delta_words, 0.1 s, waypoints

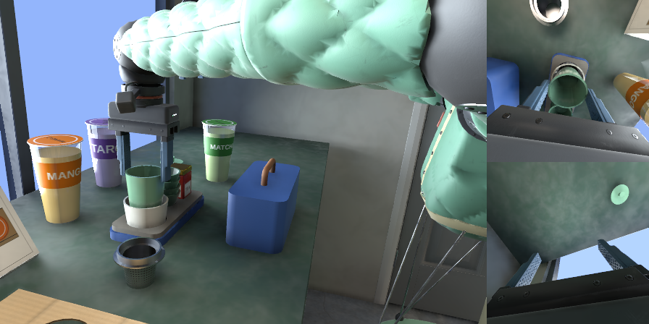R -173 73 1247, 0 100 0, -40 0 -92, 110. L -162 207 592, 1 100 0, -96 1 26, 69. Camera 327, 2 29 96, 100 -6 0

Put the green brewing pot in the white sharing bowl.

R right 1 tipaway 0 L down 40 tipleft 1 close 10
